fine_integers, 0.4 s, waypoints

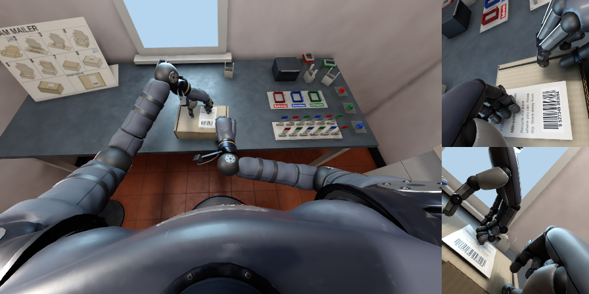R 468 -51 849, 64 -9 -76, 76 1 65, 5, tips 15 34 123, 16 65 125, 6 43 74, -10 40 66, -21 39 59. L 540 34 851, -8 11 -99, -33 93 13, 57, tips 15 -11 124, 21 -83 125, 4 -84 125, -13 -83 122, -27 -85 109. Base. Camera 107 -6 1398, 43 -5 -90, -12 -99 0
46812,-5101,84913,18045,17631,5706,547,1458,3374,12334,1550,6497,12502,617,4345,7404,-982,4019,6601,-2132,3944,5926,54025,3393,85099,5313,-30330,-1897,5732,1497,-1081,12425,2109,-8273,12520,379,-8353,12548,-1257,-8320,12161,-2742,-8520,10914,0,0,0

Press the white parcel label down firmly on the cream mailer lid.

47119,-5214,84463,18109,17468,5531,1440,1569,2424,12505,1535,6439,12474,632,4349,7390,-985,4027,6605,-2110,3937,5916,53134,3568,83993,5219,-30126,-2201,6343,1459,-1106,12424,2141,-8214,12531,386,-9748,12740,-1255,-8338,12163,-2732,-8520,10915,4,0,-5
